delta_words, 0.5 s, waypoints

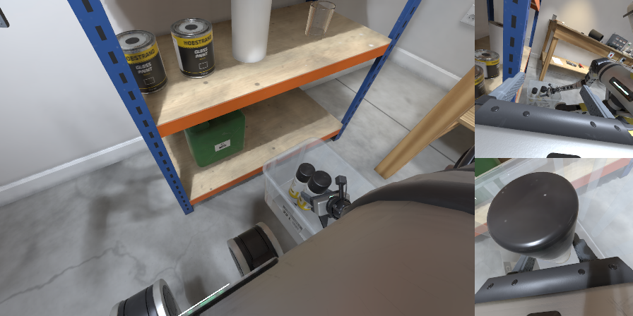R 275 692 345, -21 68 70, 96 2 27, 65. L -268 93 220, 94 15 30, 32 -14 -94, 110. Camera 880, 0 81 59, 100 0 0

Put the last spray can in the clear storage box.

R right 20 down 76 away 2 cw 11 tipright 1 close 10 L right 0
